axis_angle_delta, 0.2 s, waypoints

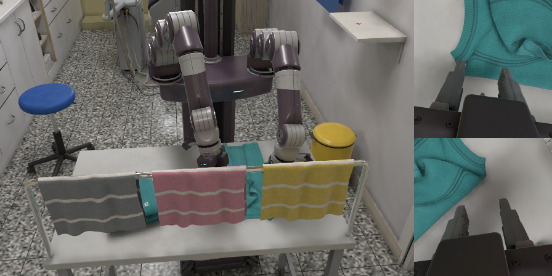R 555 -72 902, 18 16 -97, 83 -56 6, 45. L 569 90 858, -2 -17 -99, -100 5 1, 47. Base. Camera 1435 -225 1696, -82 11 -57, 14 99 -1

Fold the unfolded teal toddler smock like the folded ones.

right position: 0.4 1.4 -1.1; rotation: -0.07 0.14 0.99 7.6
left position: 0.3 0.0 -0.4; rotation: -0.01 -1.00 0.00 0.4; gripper: 4.4
